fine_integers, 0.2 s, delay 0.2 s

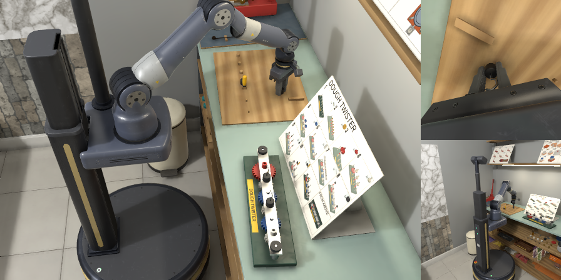R 615 181 21, 0 0 -100, -76 -65 1, 24. Base. Camera 192 -1176 1162, 7 70 -71, 99 -12 -2
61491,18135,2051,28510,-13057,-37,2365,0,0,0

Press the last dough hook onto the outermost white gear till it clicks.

60569,14780,7803,28763,-12475,-21,0,4,8,1
